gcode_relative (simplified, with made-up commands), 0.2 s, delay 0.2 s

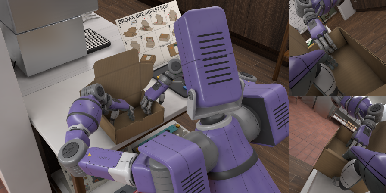R 513 -118 882, 1 8 -100, 10 99 8, 21, tips 16 35 122, 21 71 126, 4 72 125, -12 72 121. L 545 31 876, 0 -2 -100, 4 100 -2, 87, tips 15 5 124, 21 -98 125, 4 -97 125, -12 -98 121. Base. Camera -321 569 1783, 63 -48 -60, -62 -79 -2

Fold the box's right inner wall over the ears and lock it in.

T1 G91 G1 X0.2 Y-0.6 Z0.5 A1.1 B0.3 C0.0 S0.0
T1 M100 (thumb) 0.2 2.7 -0.8
T1 M100 (index) 0.3 -1.2 -0.3
T1 M100 (middle) -0.2 -1.2 0.4
T1 M100 (ring) 0.0 -1.0 -0.1
T2 G91 G1 X0.0 Y0.0 Z0.0 A0.0 B0.0 C0.0 S86.5
